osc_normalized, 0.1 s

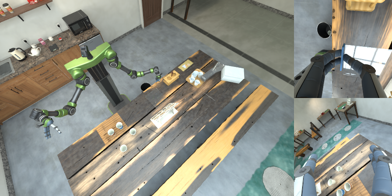R 578 -654 826, 84 -20 -51, -42 -83 -37, 126, tips 0 -75 146, 12 74 147, -12 74 147. L 430 677 210, -13 -1 -99, 99 1 -13, 0, tips 0 7 144, 12 -8 146, -12 -8 146. Base. Camera 1284 -114 1850, -39 25 -89, 63 77 -6

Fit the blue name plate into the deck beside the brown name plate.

[0.000, 0.000, 0.000, 0.000, 0.000, 0.000, -1.00, 0.000, 0.000, 0.000, 0.000, 0.000, 0.000, 0.000, 0.000, 0.000, 0.000, 0.000, 0.000, 0.000, 0.000, 0.000, 1.00, 0.000, 0.000, 0.000, 0.000, 0.000, 0.000, 0.000, 0.000, 0.000, -0.015, 0.148, 0.002]
